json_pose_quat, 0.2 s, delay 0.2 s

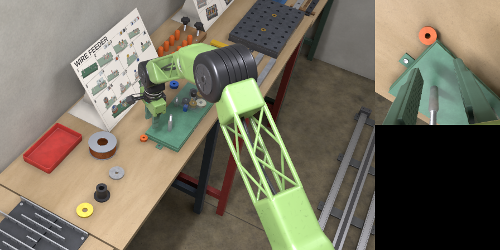R 1023 -58 74, 0 0 -100, 100 -2 0, 41. Base. Camera -18 574 1352, 55 -42 -72, -53 -85 9
{"arm": {"position": [1.023, -0.058, 0.074], "rotation": [0.001, 0.715, 0.699, 0.001], "gripper": 0.041}, "base": [0.000, 0.000, 0.000]}

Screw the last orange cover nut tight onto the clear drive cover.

{"arm": {"position": [1.017, -0.026, 0.038], "rotation": [0.000, 0.555, 0.832, 0.000]}}
